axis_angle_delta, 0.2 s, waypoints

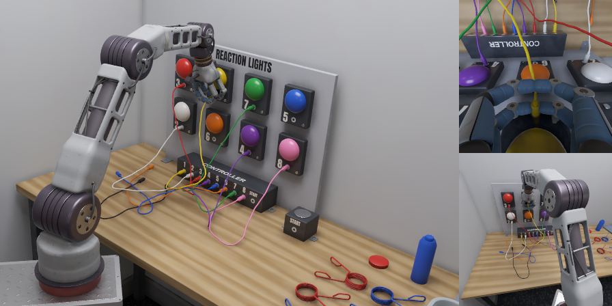R 838 -463 322, 19 -25 -95, 79 61 0, 0, tips 19 -5 128, 18 4 129, -18 11 131, -18 -12 131. Base. Camera -925 -72 893, 89 -24 -39, -23 -97 8

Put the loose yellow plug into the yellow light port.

position: 0.0 0.0 0.3; rotation: -0.73 -0.64 0.23 0.7; gripper: 0.0; thumb: 0.0 1.9 -1.5; index: 0.0 -2.9 -2.5; middle: 0.0 -3.1 -2.7; ring: 0.0 2.9 -2.5
base: 0.0 0.0 -0.1
